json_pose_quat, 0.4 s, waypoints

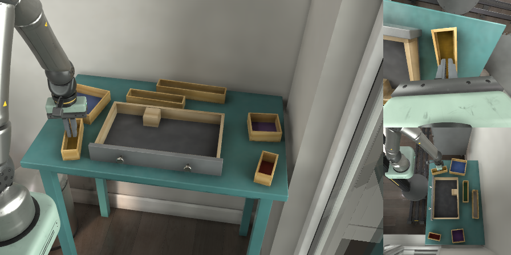R 396 -31 48, 0 0 -100, -25 97 0, 5. Camera -508 -500 884, 76 8 -64, 14 -99 4
{"arm": {"position": [0.396, -0.031, 0.048], "rotation": [0.001, 0.128, -0.992, 0.000], "gripper": 0.005}}

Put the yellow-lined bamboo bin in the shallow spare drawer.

{"arm": {"position": [0.395, -0.031, 0.032], "rotation": [0.000, 0.127, -0.992, 0.000], "gripper": 0.029}}
